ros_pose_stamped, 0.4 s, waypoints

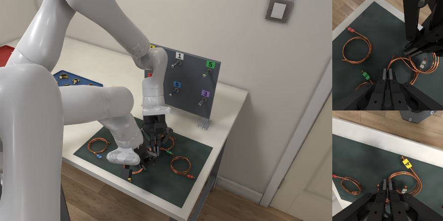R 417 190 34, 29 8 -95, -74 65 -17, 3. L 487 233 29, -13 -42 -90, -96 28 1, 3. Camera 205 -308 687, 39 68 -62, 88 -47 5
right_pose: {position: {x: 0.4172, y: 0.1900, z: 0.0336}, orientation: {x: -0.417, y: 0.896, z: -0.024, w: 0.149}}
right_gripper: {position: 0.0025}
left_pose: {position: {x: 0.4871, y: 0.2332, z: 0.0289}, orientation: {x: 0.584, y: -0.779, z: 0.132, w: 0.184}}
left_gripper: {position: 0.0034}

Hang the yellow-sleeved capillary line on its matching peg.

right_pose: {position: {x: 0.4142, y: 0.1939, z: 0.0353}, orientation: {x: -0.428, y: 0.891, z: -0.020, w: 0.152}}
right_gripper: {position: 0.0002}
left_pose: {position: {x: 0.4870, y: 0.2328, z: 0.0288}, orientation: {x: 0.589, y: -0.776, z: 0.132, w: 0.182}}
left_gripper: {position: 0.0000}
